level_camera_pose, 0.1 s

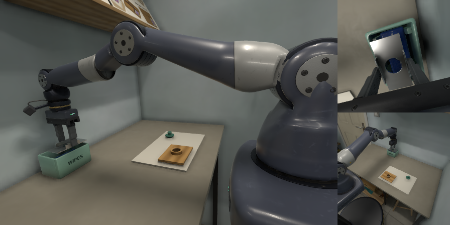R -382 220 558, 1 100 0, -92 1 39, 54. Base. Camera 321, -1 23 97, 100 5 0
R404555390501600500408501539054 B500500500

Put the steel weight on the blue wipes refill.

R400555389501600500408500540045
